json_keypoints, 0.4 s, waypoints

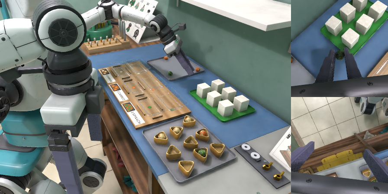R 342 -376 261, 0 0 -100, 0 100 0, 128. L 603 326 102, 59 -11 -80, -18 -98 0, 23. Base. Camera 485 -688 616, -8 83 -55, 100 8 -1
{"right": {"points": [342.1, -375.4, 381.4, 342.0, -449.5, 261.5, 342.3, -301.5, 261.3]}, "left": {"points": [532.0, 339.1, 198.2, 599.0, 305.4, 102.2, 606.8, 347.2, 102.3]}, "base": [0.0, 0.0, 0.000]}

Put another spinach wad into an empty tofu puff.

{"right": {"points": [342.1, -375.7, 381.6, 342.1, -449.7, 261.6, 342.3, -301.7, 261.6]}, "left": {"points": [545.2, 194.9, 198.5, 612.2, 160.9, 102.6, 619.9, 202.4, 102.6]}}
